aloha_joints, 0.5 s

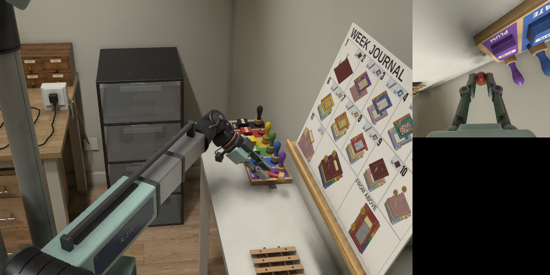R joints -71 90 114 114 -48 -76 -84, 443 648 924, 75 -1 -66, 22 95 23, 21. Torso joints 588. Base. Camera 401 -551 1788, -10 84 -53, 99 14 3
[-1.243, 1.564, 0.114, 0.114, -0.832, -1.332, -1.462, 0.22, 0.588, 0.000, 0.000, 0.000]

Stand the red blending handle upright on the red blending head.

[-1.334, 1.639, 0.136, 0.137, -0.796, -1.409, -0.767, 0.14, 0.588, 0.000, 0.000, 0.000]
